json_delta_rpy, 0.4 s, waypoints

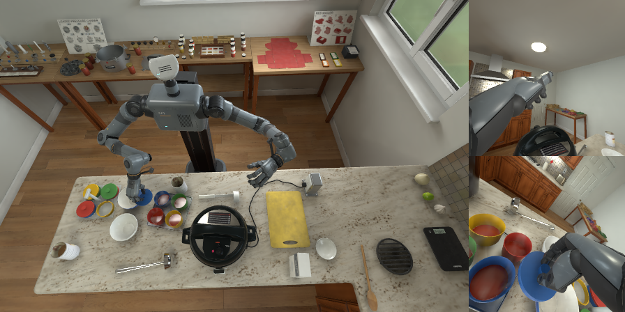R 511 -178 152, 2 0 -100, 98 -19 2, 18, tips 17 27 124, 25 61 125, 6 61 125, -13 55 121. L 506 400 441, 31 -86 -41, -75 5 -66, 0, tips 67 -95 80, 27 -81 105, 6 -85 111, -16 -79 106. Base. Camera 899 373 1272, -51 -4 -86, -4 100 -1

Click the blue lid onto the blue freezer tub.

{"right": {"position": {"x": -13.9, "y": 32.3, "z": -7.3}, "rotation": {"roll": 0.2, "pitch": 0.3, "yaw": -0.7}, "grip": 0.02, "thumb": {"thumb_x": 1.4, "thumb_y": 13.9, "thumb_z": -3.0}, "index": {"index_x": -1.0, "index_y": -8.3, "index_z": -3.0}, "middle": {"middle_x": 0.0, "middle_y": -6.0, "middle_z": -2.7}, "ring": {"ring_x": -0.5, "ring_y": 0.5, "ring_z": 0.0}}, "left": {"position": {"x": 0.1, "y": 0.4, "z": -0.2}, "rotation": {"roll": -0.2, "pitch": 0.1, "yaw": -0.3}, "index": {"index_x": 0.0, "index_y": 0.3, "index_z": -0.7}, "middle": {"middle_x": 0.0, "middle_y": 0.1, "middle_z": -0.7}, "ring": {"ring_x": 0.1, "ring_y": 0.6, "ring_z": 0.2}}}
